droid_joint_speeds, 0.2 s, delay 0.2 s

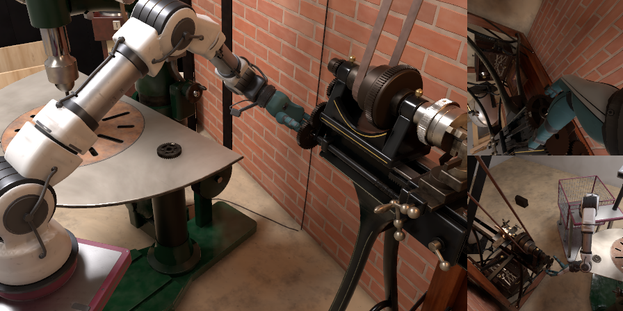R joints 31 53 12 83 -87 75 8, 788 -560 944, -69 -72 0, 55 -53 -65, 96, tips 15 -11 124, 21 102 125, 4 105 126, -12 102 122. Camera -241 -648 1568, 80 22 -56, 27 -96 0

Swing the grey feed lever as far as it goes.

[-0.11, -0.04, 0.04, 0.07, 0.04, 0.03, -0.10, 0.00, 0.000, 0.000, 0.000, 0.000, 0.002, -0.006, 0.000, 0.000, 0.000, 0.000, 0.000, 0.000]
